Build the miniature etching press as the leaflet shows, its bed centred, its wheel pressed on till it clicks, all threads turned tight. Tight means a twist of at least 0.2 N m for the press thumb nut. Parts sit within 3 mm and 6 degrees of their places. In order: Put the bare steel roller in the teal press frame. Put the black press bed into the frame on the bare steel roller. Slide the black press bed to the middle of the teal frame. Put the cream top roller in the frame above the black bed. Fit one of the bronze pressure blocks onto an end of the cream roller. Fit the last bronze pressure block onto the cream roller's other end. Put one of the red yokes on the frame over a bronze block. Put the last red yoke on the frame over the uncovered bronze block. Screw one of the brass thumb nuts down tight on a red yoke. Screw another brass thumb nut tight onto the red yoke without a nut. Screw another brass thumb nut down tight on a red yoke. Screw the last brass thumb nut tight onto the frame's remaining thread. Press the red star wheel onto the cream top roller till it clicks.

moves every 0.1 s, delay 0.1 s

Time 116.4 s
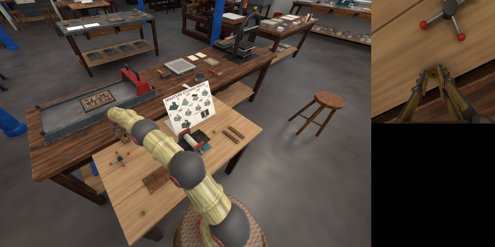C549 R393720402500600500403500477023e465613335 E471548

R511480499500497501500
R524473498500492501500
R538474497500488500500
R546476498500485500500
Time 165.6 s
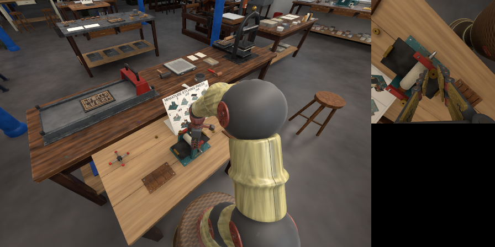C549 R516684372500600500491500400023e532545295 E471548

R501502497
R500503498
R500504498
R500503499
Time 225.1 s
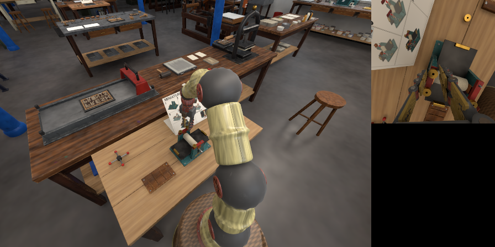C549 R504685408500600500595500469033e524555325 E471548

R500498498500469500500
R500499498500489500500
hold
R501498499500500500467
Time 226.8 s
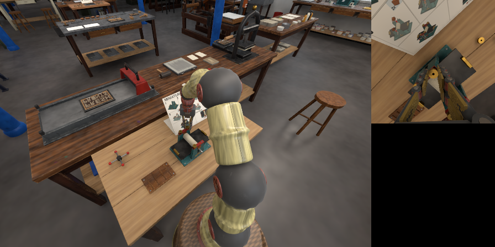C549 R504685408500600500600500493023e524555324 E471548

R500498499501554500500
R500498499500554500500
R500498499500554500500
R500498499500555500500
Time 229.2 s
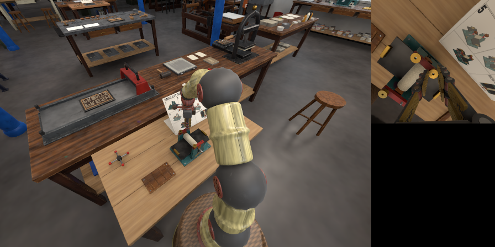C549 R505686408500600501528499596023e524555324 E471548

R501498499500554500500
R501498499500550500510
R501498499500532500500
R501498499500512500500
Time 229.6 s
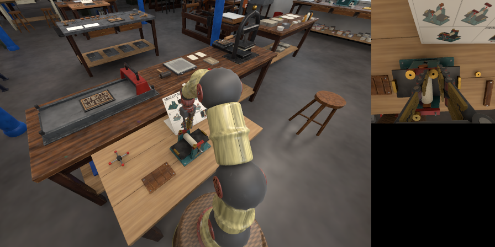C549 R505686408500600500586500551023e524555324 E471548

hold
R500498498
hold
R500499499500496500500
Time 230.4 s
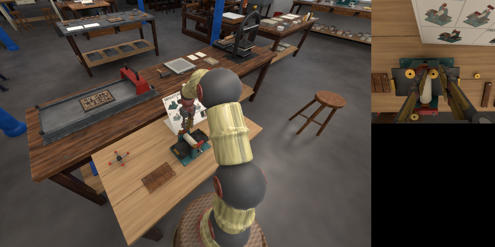C549 R504686408500600500568500573033e524555324 E471548

R501498499500445500500
R500498499500446500500
R500498499500446500500
R501499499500446500500
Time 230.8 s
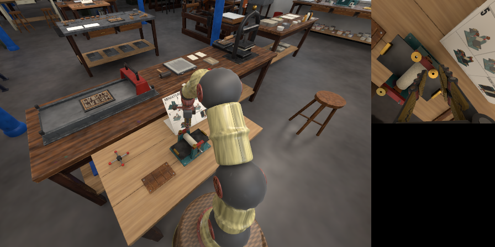C549 R505686408500600500482500598033e524555324 E471548

R501499499500445500500
R500498499500445500500
R500498499500446500500
R500498499500446500500
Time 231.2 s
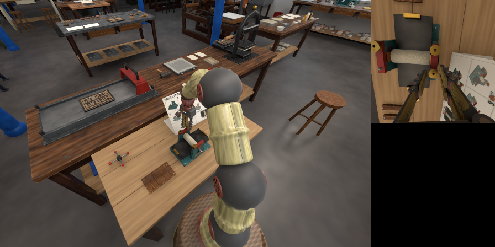C549 R505686408500600501416500554033e524555324 E471548

R500499499500445500500
R500499499500445500500
R500499499500446500500
R500498500500446499500
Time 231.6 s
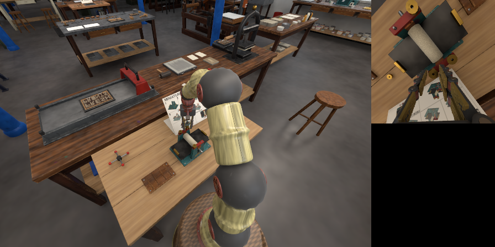C549 R505686408500600501403500475033e524555325 E471548

R500498500500446499500
R500498499500445500500
R500498498500445500500
R500498498500446500500
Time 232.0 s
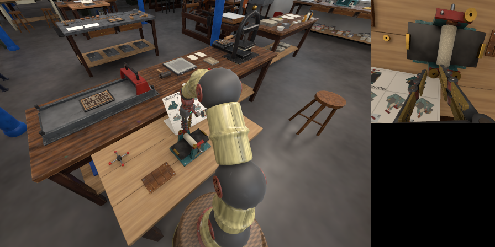C549 R505686408500600501453501412033e524555324 E471548

R500498499500446500500
R500499499500446500500
R500499499500445500500
R500498498500445500500
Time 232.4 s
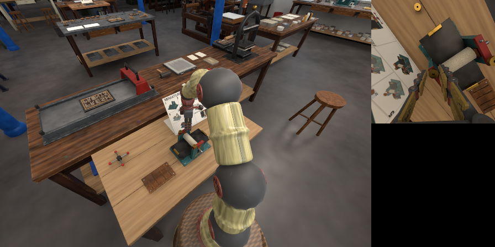C549 R504686408500600501522501402033e524555325 E471548

R500498498500446500500
R500498498500446500500
R500499498500445499500
R500498499500449500500
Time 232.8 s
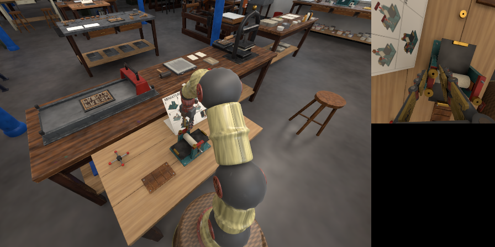C549 R504686408500600501591500459033e524555324 E471548

R500498499500469500500
R501498499500489500500
hold
R501499499500500500467
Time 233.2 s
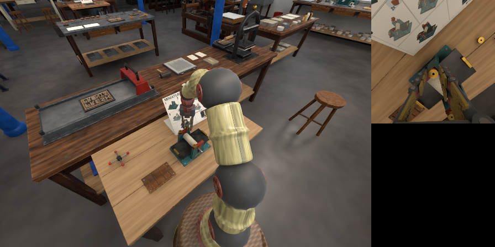C549 R504686408500600500600500497033e524555324 E471548

hold
R500498499
hold
hold
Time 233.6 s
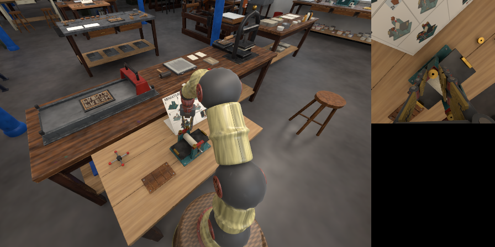C549 R504686408500600500600500497025e524555325 E471548

hold
hold
hold
hold
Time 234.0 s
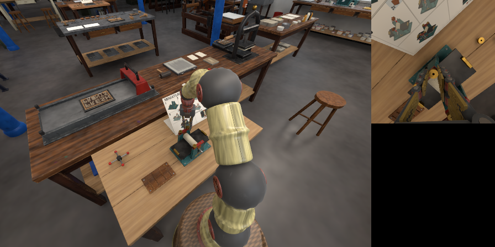C549 R504686408500600500600500497023e524555324 E471548

hold
R501498499500523500500
R500498499500546500500
R500498499500554500500
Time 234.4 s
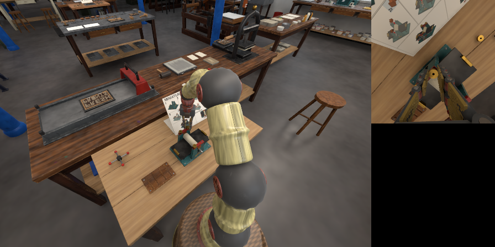C549 R504686408500600500596500474023e524555324 E471548

R501498499501554500500
R501498499501554500500
R501498499500555500500
R501498499500555500500
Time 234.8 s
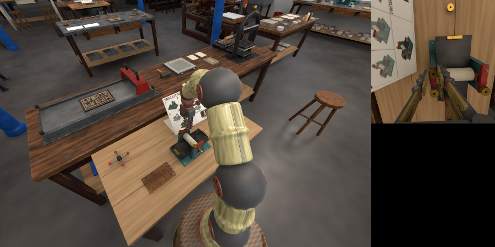C549 R504686408500600501547500412023e524555324 E471548

R501498499500555500500
R501498499500555500500
R501498499500554500500
R501498499501554500500
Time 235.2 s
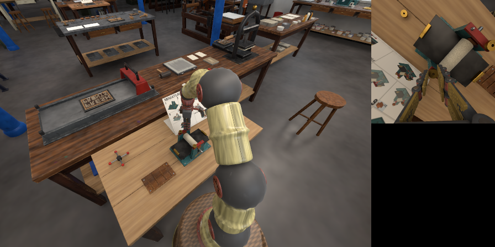C549 R505686408500600500467500406023e524555325 E471548

R501498499501555500500
R501498499500555500500
R501498499500554500500
R501498499500554500500
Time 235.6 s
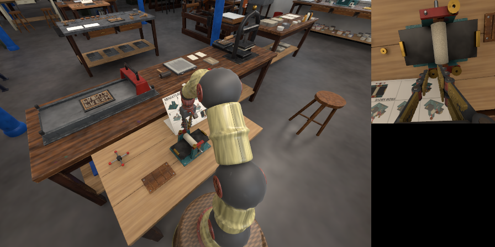C549 R505686408500600500408500460023e524555325 E471548

R501498499501555500500
R501498499501555500500
R500498499500554500500
R500498499500554500500
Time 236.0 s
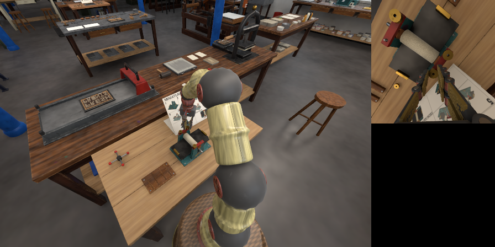C549 R505686408500600501408500540023e524555325 E471548

R500498499500555500500
R501498499501555500500
R501498499501555500500
R500498499500554500500
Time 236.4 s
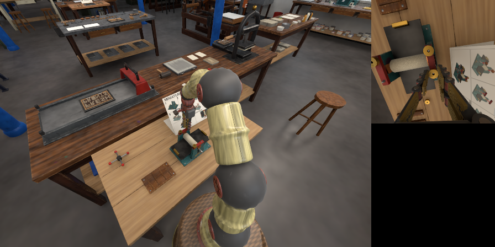C549 R505686408500600500467500594023e524555325 E471548

R500498499500554500500
R500498499501555500500
R500498499501555500500
R500498499500554500500
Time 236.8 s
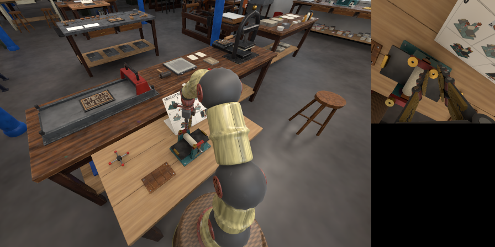C549 R504686408500600501547499588023e524555324 E471548

R500498499500551500510
R501498499500532500500
R501498499500511500500
hold
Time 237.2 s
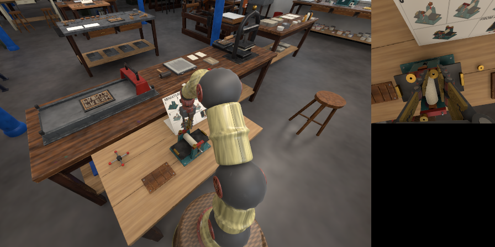C549 R504686408500600500588500547024e524555325 E471548

hold
hold
R500499498500496500500
R500499498500477500500
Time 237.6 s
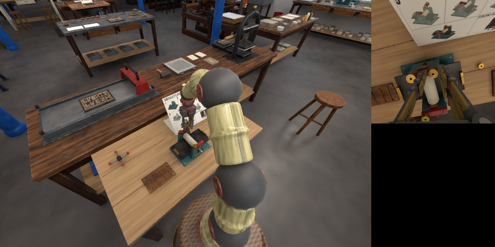C549 R504686408500600500588500548033e524555325 E471548

R500498499500457500500
R500498499500448500500
R501498499500446500500
R501499499500445500500
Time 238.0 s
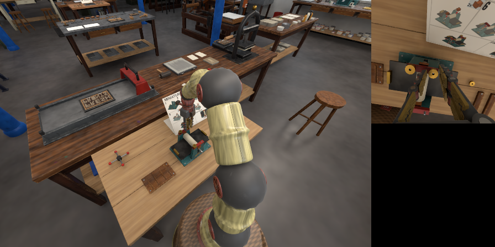C549 R504686408500600500543499590033e524555324 E471548

R501498499500445500500
R501498499500446500500
R500498499500446500500
R500499499500445500500
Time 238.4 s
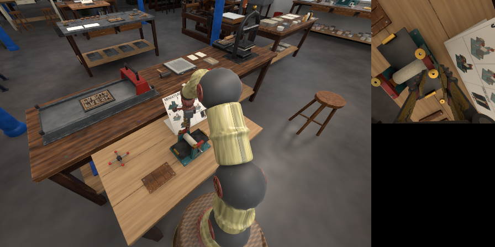C549 R505686408500600501463499593033e524555324 E471548

R500499499500445500500
R501498499500446500500
R500498499500446500500
R500498500500445500500
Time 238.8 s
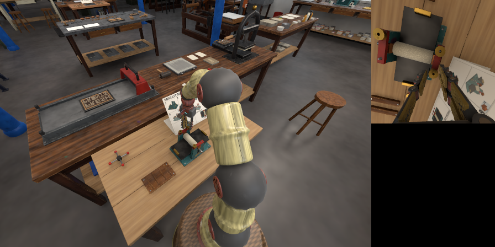C549 R505686408500600501407500536033e524555324 E471548

R500499500500445499500
R500499499500446499500
R500498499500446500500
R500498499500446500500
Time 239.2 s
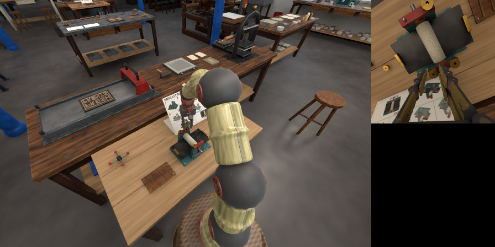C549 R505686408501600501410501456033e524555325 E471548

R500498499500445500500
R500498499500445500500
R500498499500446500500
R500499498500446500500
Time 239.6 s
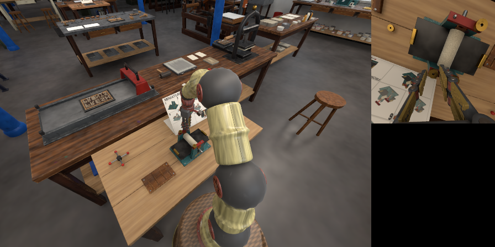C549 R505686408500600501472501404033e524555325 E471548

R499499498500445500500
R500498499500445499500
R500498499500446499500
R500498498500446500500
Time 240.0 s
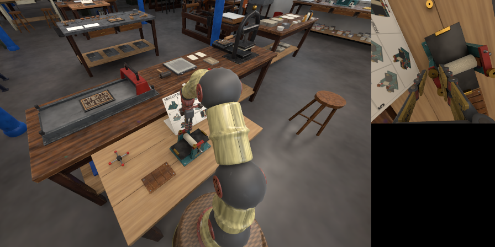C549 R504686408501600501551500414033e524555325 E471548

R500498498500446500500
R501498498500445500500
R501499498500449500500
R500499499500469500500
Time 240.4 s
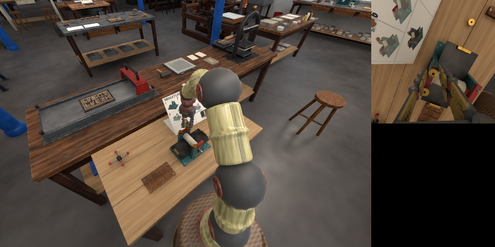C549 R504686408500600501598500478033e524555324 E471548

R500498499500489500500
hold
R501498499500500500467
hold
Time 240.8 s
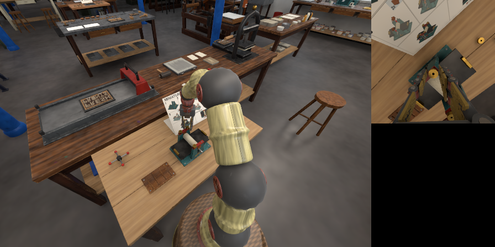C549 R504686408500600501600500497033e524555324 E471548

R500499499
hold
hold
hold
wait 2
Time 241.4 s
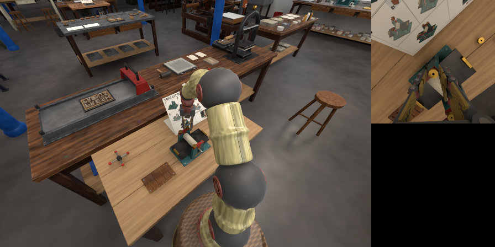C549 R504686408500600501600500497028e524555324 E471548

hold
hold
hold
hold
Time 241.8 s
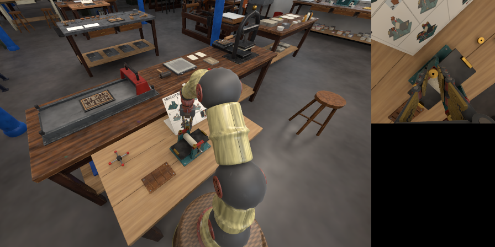C549 R504686408500600501600500497023e524555325 E471548

hold
hold
R500498499500522500500
R500498499500545500500
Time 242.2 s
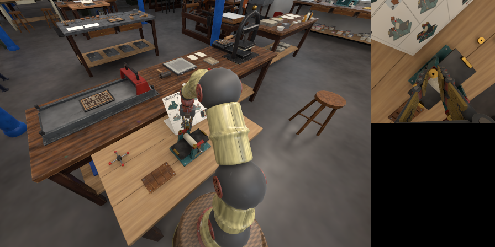C549 R504686408500600501599500484023e524555325 E471548

R500498499500553500500
R500498499500553500500
R500498500501553500500
R500498500501553500500
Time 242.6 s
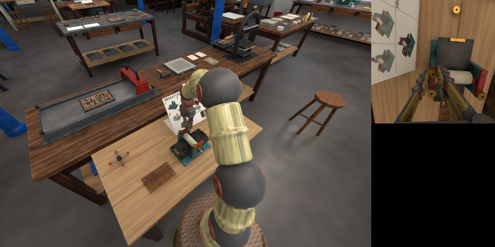C549 R504686408501600500557500418023e524555325 E471548

R501498500501553500500
R501498500501553500500
R501498500501553500500
R501498499501553500500
